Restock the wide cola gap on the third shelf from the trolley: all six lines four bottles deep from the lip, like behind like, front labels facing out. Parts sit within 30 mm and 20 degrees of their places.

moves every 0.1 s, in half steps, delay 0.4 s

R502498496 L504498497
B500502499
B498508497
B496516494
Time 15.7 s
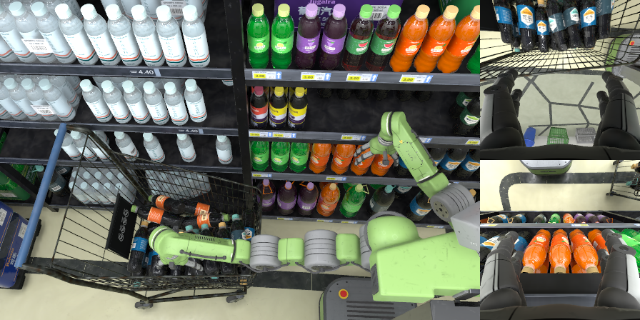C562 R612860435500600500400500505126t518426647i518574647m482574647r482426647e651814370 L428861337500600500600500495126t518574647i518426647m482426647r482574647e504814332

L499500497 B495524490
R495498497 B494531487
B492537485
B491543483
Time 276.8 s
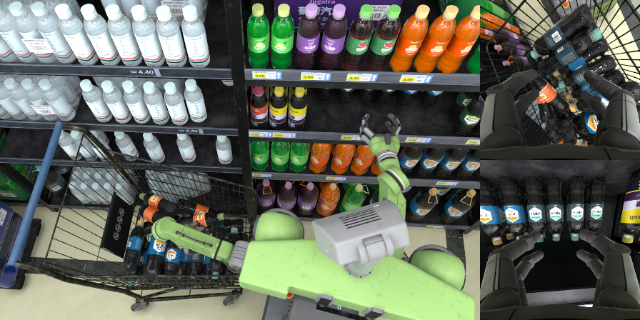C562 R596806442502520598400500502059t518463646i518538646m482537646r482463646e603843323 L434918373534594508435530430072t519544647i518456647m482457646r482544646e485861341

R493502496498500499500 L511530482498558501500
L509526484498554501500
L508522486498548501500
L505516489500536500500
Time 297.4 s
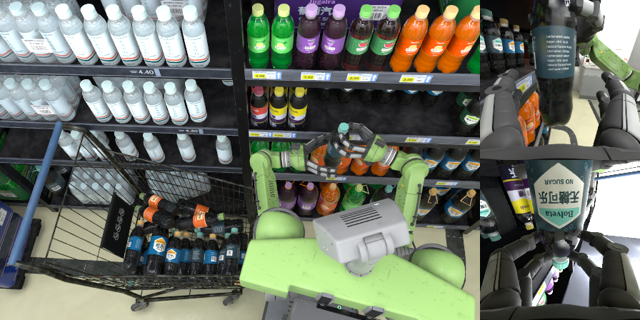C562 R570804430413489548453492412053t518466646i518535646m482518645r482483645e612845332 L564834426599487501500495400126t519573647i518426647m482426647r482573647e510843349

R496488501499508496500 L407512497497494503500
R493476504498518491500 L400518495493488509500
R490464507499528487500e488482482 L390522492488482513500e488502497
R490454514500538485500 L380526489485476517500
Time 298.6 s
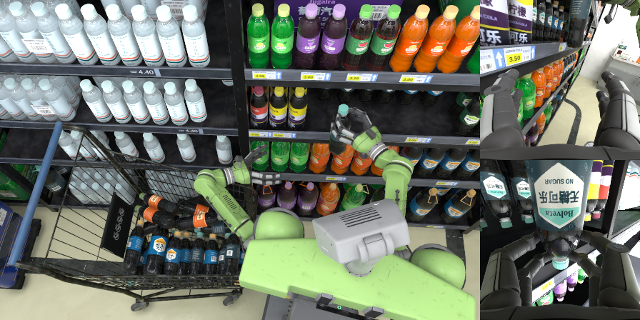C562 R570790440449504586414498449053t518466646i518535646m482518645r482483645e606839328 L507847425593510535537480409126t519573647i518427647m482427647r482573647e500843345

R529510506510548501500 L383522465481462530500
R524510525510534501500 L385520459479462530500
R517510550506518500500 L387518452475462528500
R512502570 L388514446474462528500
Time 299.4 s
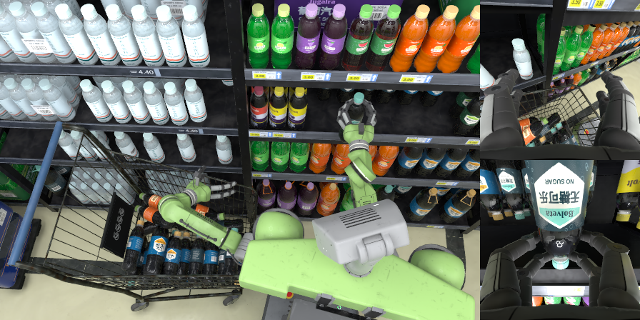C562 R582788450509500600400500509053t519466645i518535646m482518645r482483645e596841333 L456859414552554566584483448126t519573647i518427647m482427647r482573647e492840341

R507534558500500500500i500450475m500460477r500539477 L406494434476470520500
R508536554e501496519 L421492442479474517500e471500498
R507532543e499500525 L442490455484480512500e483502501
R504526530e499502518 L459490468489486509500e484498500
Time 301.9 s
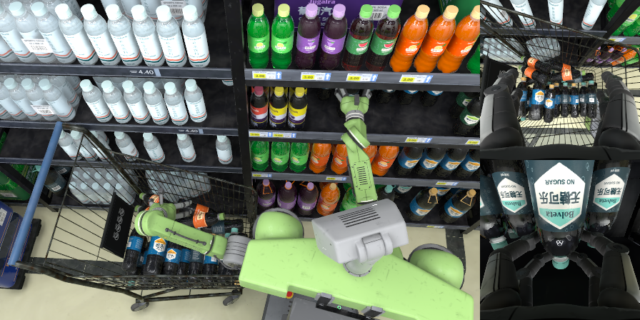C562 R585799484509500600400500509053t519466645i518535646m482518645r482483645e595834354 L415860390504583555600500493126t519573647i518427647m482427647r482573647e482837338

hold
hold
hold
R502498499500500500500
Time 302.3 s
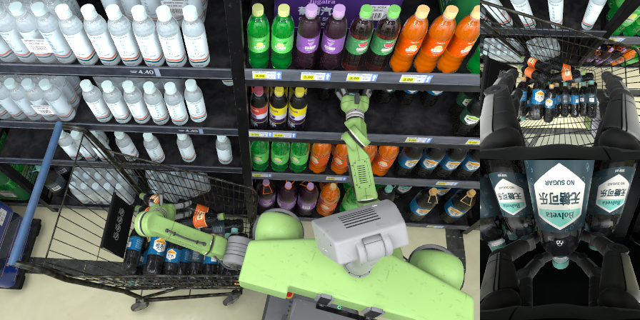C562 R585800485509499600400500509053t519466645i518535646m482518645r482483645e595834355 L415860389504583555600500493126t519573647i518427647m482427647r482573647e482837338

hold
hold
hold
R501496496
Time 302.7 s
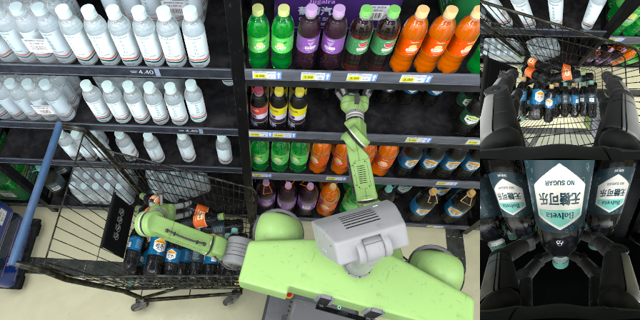C562 R585800485509499600400500509053t519466645i518535646m482518645r482483645e595834355 L415860389504583555600500493126t519573647i518427647m482427647r482573647e482837338

Ri501449475m501461479r501538478 L501498498
hold
hold
hold
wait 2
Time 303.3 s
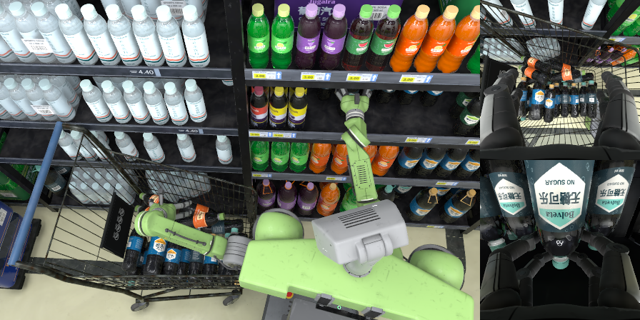C562 R585800485509499600400500509053t519466645i518535646m482517646r482483645e595834355 L415860389504583555600500493126t519573647i518427647m482427647r482573647e482837338

Ri501450474m501461478r501538478
R501498496t499529490i501457482m501468484r501532484 L503500497t500498500i500502500m500502500r500498500
Rt500512497i500482496m500487495r500513495 L507508496499508502500t500492500i500507500m500508500r500493500
Rt500499500i500500501m500500501r500500501 L511518497499518504500t500488500i500511500m500512500r500489500
R502498499i500501500m500501500r500499500 L518532497500528508500t500490500i500511500m500511500r500489500
Rt500499500i500501500m500501500r500499500 L524544496499538510500t500493500i500510500m500511500r500490500
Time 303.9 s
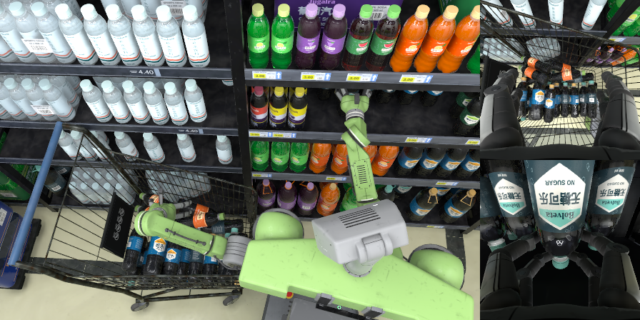C562 R585800485509499600400500509053t519466645i518535646m482517646r482483646e595834355 L415860389504583555600500493126t519572647i518428647m482427647r482573647e482837338

Rt500499500i500501500m500501499r500499499 L530554496499546512500t500495500i500510500m500511500r500490500
Rt500496500i500503500m500505499r500495499 L533558495498552514500t500495500i500510500m500511500r500489500
Rt500494501i500505500m500513500r500486500 L533562495498554514500t500494500i500510500m500504500r500490500
R501500496t500496501i500503500m500517500r500482500 L533560495498556514500t500493500i500503500m500504500r500496500
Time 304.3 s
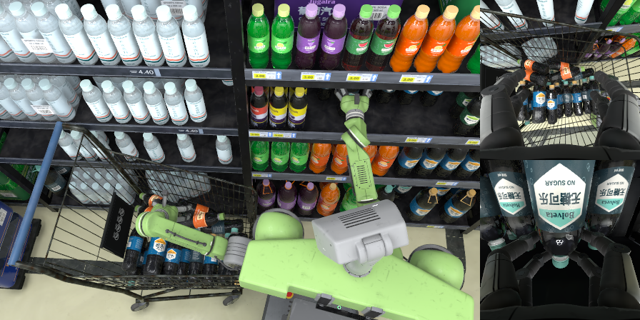C562 R585800485509499600400500509059t519463645i518538646m482520647r482481646e595834355 L419867389510584553596505474102t519559647i518441647m482442647r482559647e483840338

R499502481t500500501i500499500m500512501r500487501 L533558495498556514500t500492500i500504500m500504500r500497500
R498502462t500502500i500497500m500506500 L533556495498554514500t500496500i500511499m500512499r500489499
R498498441t500504500i500496500 L531554494496554513500t500503500i500500499m500501500r500499500
R496494426i500497500m500501500 L531550492497556512500t500499500i500499500m500499500r500501500e506510508
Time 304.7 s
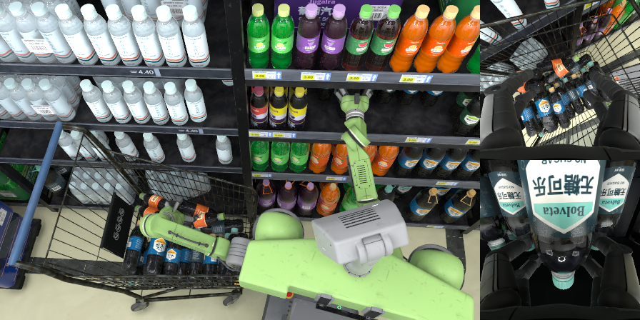C562 R585800485509499600400500509068t519458646i518542646m482531646r482469646e595834355 L426880388521586546578513439084t519552647i518452647m482451647r482548647e484845339

R495494407 L531548492497556512500e506506508
R494496388498502501500 L531548492497556510500i500499500e508506508
R493500376 L531548492498556508500m500499500e508506508
R493504376496500501500 L530544490498556508500e509506507
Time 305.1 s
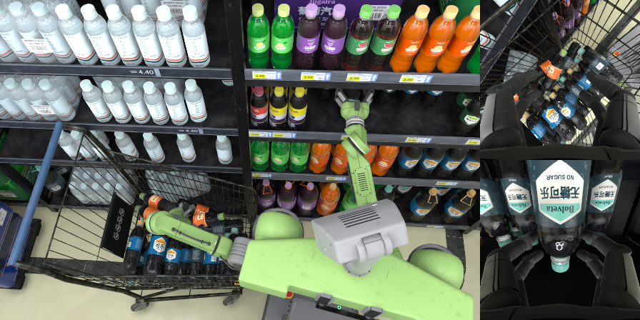C562 R584800477509499600400500509063t519461646i518540647m482537646r482463647e595837350 L431890387528589535551517416077t519550647i518456647m482456647r482544647e485848340

R498526404481498501500e510516449 L530542488498556506500e510504507
R503546438466498501500e510496465 L532540488498556506500e510506507
R503546468466498503500e504490485 L532538490499556504500e510506507
R503534482474498503500 L529538492499556504500e510510507
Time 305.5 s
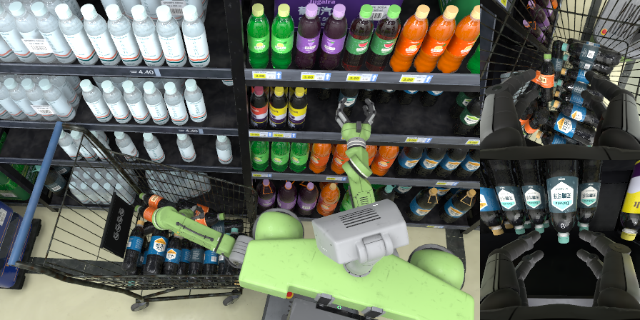C562 R582800451509501600400499509060t519462646i518538646m482537647r482463647e598844329 L438902385534592519507518402076t519547647i518454647m482454647r482546647e487850342

R503520490485498500500e501488498 L530538490498556501500e510514507
R502506494494500500500 L530534488498556501500
R502500494 L531532486496556501500
L531532486494556500500
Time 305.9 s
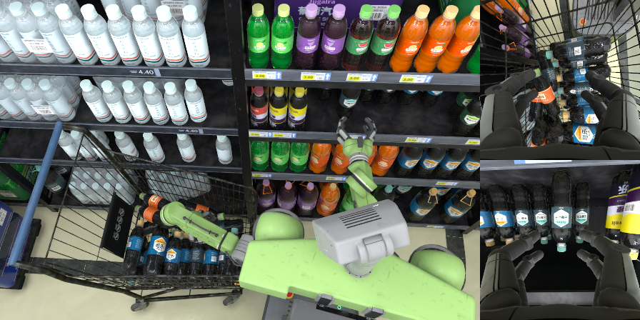C562 R582808442508520598400499508060t519462646i518538646m482537647r482463647e599844325 L444910383536593505471517406076t519547647i518454647m482454647r482546647e489850343

L530530490494556500500
L530528490494556498500
L530528490494556498500
L530528488494556498500
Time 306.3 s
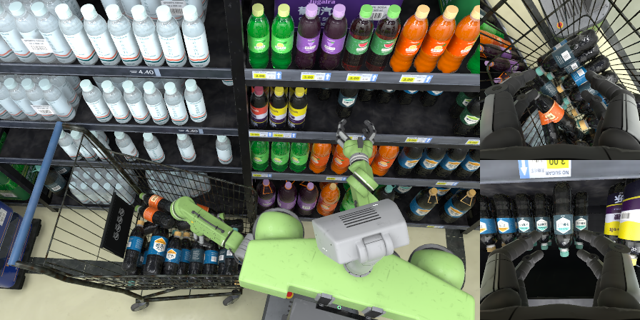C562 R583810441508525597400500508060t519462646i518538646m482537647r482463647e599842324 L450917380534593488436514425076t519547647i518454647m482454647r482546647e492854344

L530528488492556498500
L529526487493556496500
L526522489495550496500
L522520489495544496500
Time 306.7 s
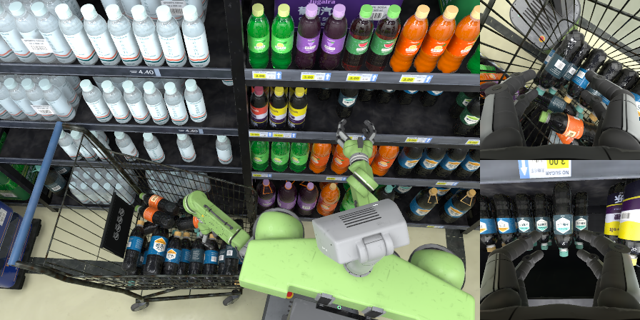C562 R583810441508525596400500508060t519462646i518538646m482537647r482463647e599842324 L456924378527592471411512456076t519547647i518454647m482454647r482546647e496858345

L517514490494534498500
L512510493496522499500
L508504494500512500500
hold
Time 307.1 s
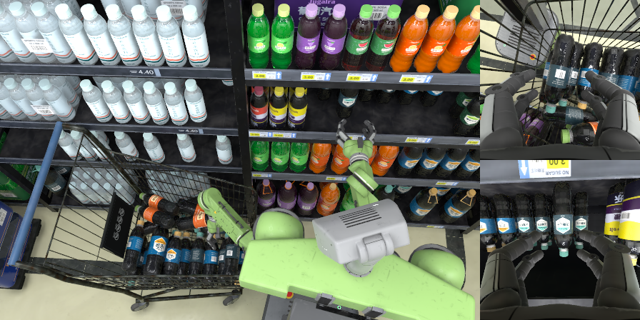C562 R583810441508525597400500508060t519462646i518538647m482537647r482463647e599842324 L461929375515590458401513493076t519547647i518454647m482454647r482546647e501862343

hold
L500498500500500500500
hold
hold
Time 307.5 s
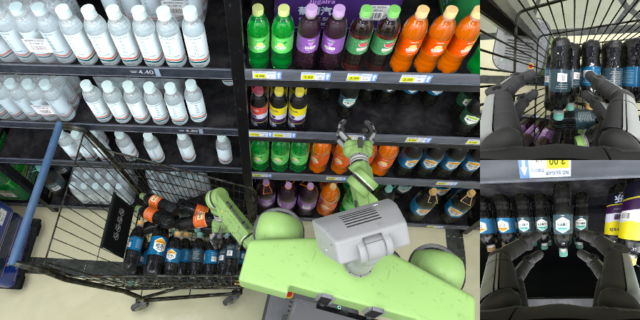C562 R583810441508525597400500508060t519462646i518538646m482537647r482463647e599842324 L463931374509588454401514507076t519547647i518454647m482454647r482546647e503864342

hold
hold
L501498496
L499500496
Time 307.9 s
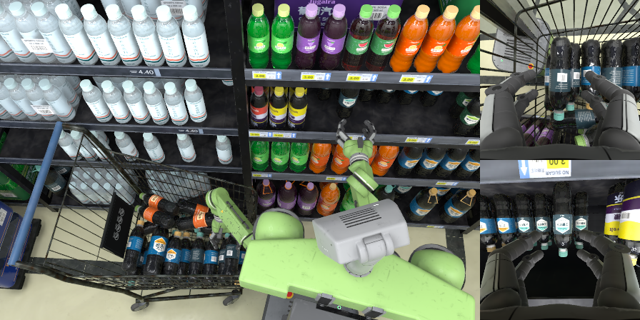C562 R583810441508525597400500508060t519462646i518538646m482537647r482463647e599842324 L463931374509588454401514508076t519547647i518454647m482454647r482546647e503864342

hold
L501498498
hold
hold
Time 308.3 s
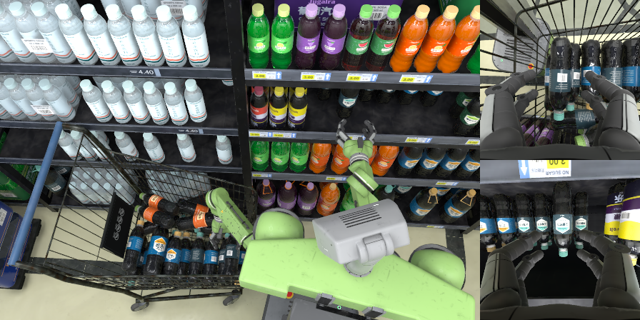C562 R583810441508525597400500508060t519462646i518538646m482537647r482463647e599842324 L463931374509588454401514507076t519547647i518454647m482454647r482546647e503864342

hold
L500506492507498496500
L499516483516496494500
L499528475525496491500
L498534468532496488500
L497538466535494487500
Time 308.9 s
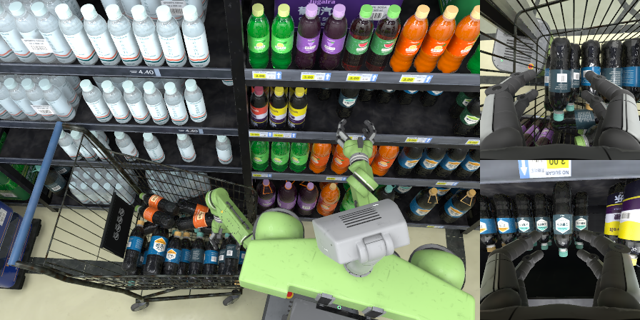C562 R583810441508525597400500508060t519462646i518538646m482537647r482463647e599842324 L463931374509588454401514507076t519547647i518454647m482454647r482546647e503864342

L497538466535492487500
L499538466535494487500
L500540469532494490500
L505546481520496495500
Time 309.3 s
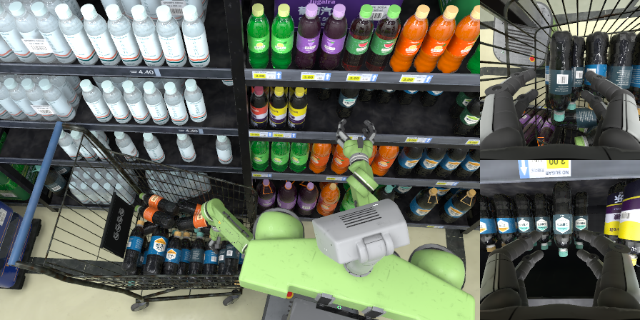C562 R583810441508525597400500508060t519462646i518538646m482537647r482463647e599842324 L463937370517594470402520507076t519547647i518454647m482454647r482546647e507866336

L511548491509500498500
L514544496
L513536497
L511530499
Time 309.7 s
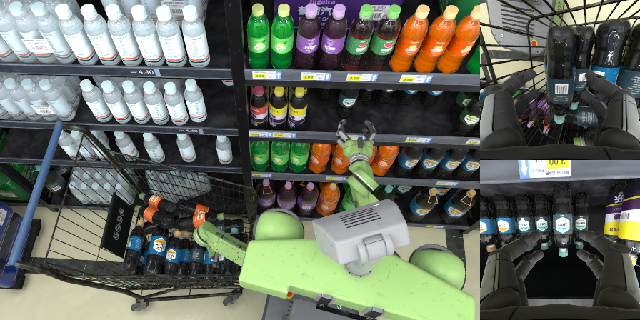C562 R583810441508525597400500508060t519462646i518538647m482537647r482463647e599842324 L463945364527596494404527508076t519547647i518454647m482454647r482546647e512868331

L509524498
L505514497
hold
hold
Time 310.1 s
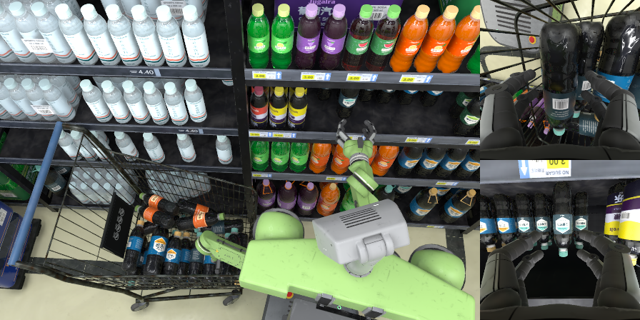C562 R583810441508525597400500508060t519462646i518538647m482537647r482463647e599842324 L465955363528596498404528509076t519547647i518454647m482454647r482546647e512869331

hold
hold
hold
L500498500
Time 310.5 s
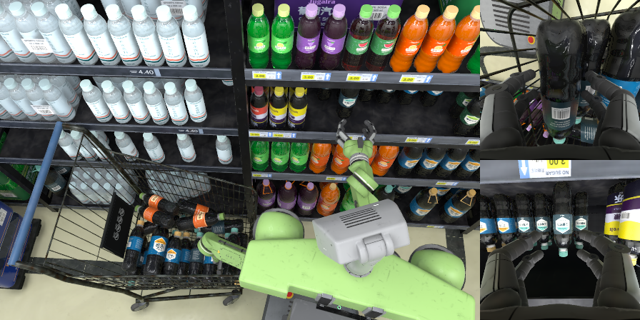C562 R583810441508525597400500508060t519462646i518538646m482537647r482463647e599842324 L466958363528596498404528509076t519547647i518454647m482454647r482546647e512869331

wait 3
L502502501500498500500t500495500i500506500m500505500r500495500
L502504499t500489500i500511500m500511500r500489500
Lt500489500i500512500m500512500r500488500
L503502497t500489500i500512500m500512500r500488500
Lt500499500i500501500m500501500r500499500
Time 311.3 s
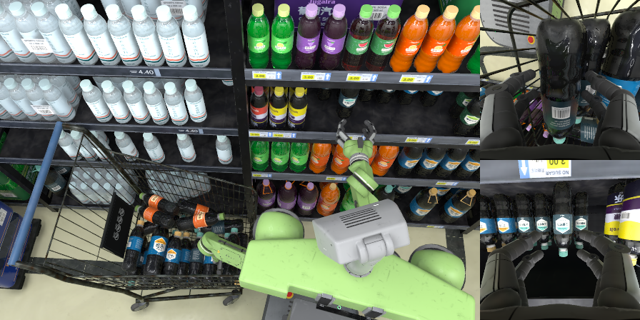C562 R583810441508525597400500508060t519462646i518538646m482537647r482463647e599842324 L466958363528596498404528509076t519546647i518454647m482454647r482546647e512869331

Lt500486497i500521496m500521496r500480496
Lt500471491i500540486m500540486r500460487
Lt500461485i500552476m500552476r500448476
Lr500449477
